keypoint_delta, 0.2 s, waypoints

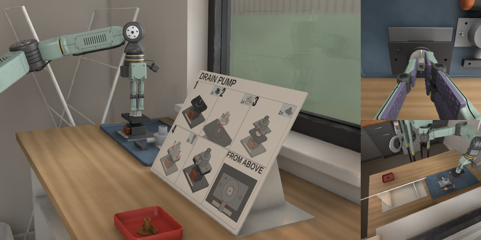R -151 292 1525, 0 100 -1, 41 -1 -91, 12. Base. Camera 403, 0 22 98, 100 0 0

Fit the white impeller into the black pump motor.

R500501500490501522510500478 B500500500
